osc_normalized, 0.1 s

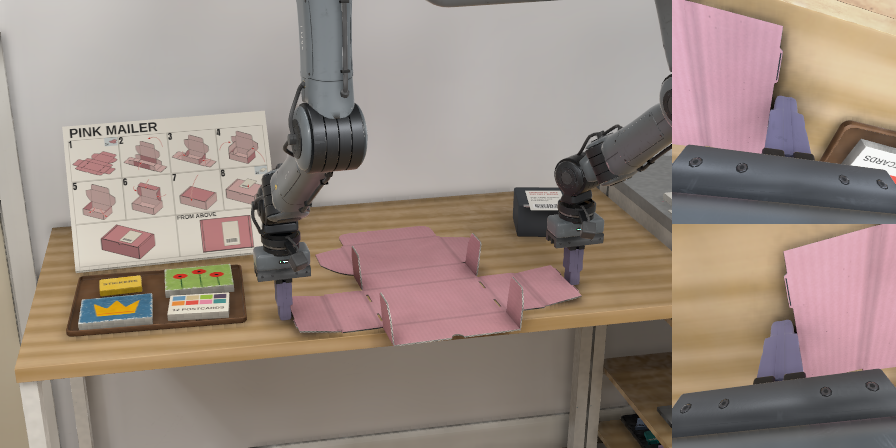R 267 -274 757, 0 0 -100, 1 100 0, 0. L 271 283 757, -1 0 -100, 1 100 0, 0. Base. Camera -1366 534 1585, 91 -19 -37, -22 -98 -2

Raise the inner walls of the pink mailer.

[-0.001, 0.006, 0.002, 0.000, 0.000, 0.000, 0.99, 0.000, -0.009, 0.001, 0.000, 0.000, 0.000, 0.99, 0.000, 0.000, 0.000]
